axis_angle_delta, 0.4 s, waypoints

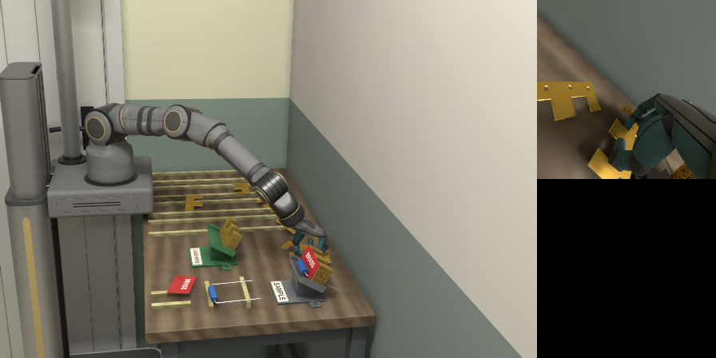R 553 -399 872, -2 -2 -100, 99 -13 -1, 10, tips 15 23 91, 15 54 92, 6 38 52. Base. Camera 157 -1789 1626, 19 92 -36, 98 -19 3

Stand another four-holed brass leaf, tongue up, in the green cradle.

position: -3.9 0.8 4.8; rotation: 0.11 -0.57 -0.82 25.0; gripper: 0.0; thumb: 0.0 0.6 -0.3; index: 0.1 -0.6 -0.3; middle: 0.0 0.0 0.0
base: 0.0 0.0 0.0
